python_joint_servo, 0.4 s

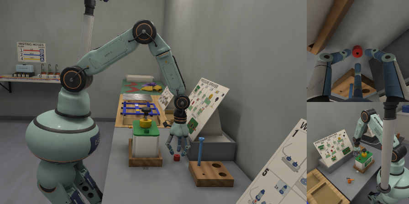R joints 1 41 106 0 25 -20, 466 -9 797, 1 0 -100, 94 33 1, 41, tips 0 -29 147, 25 14 147, -25 14 147. Torso joints 279. Base. Camera 364 -1064 1278, -3 97 -22, 100 4 5
arm.servo_j([0.016, 0.714, 1.848, 0.000, 0.437, -0.355])
arm.gripper.move(0.041)
arm.move_thumb(0.000, -0.029, 0.147)
arm.move_index(0.025, 0.014, 0.147)
arm.move_middle(-0.025, 0.014, 0.147)
torso.move(0.279)
base.move(0.000, 0.000, 0.000)

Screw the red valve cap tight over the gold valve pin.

arm.servo_j([0.016, 0.775, 1.838, 0.013, 0.393, -0.366])
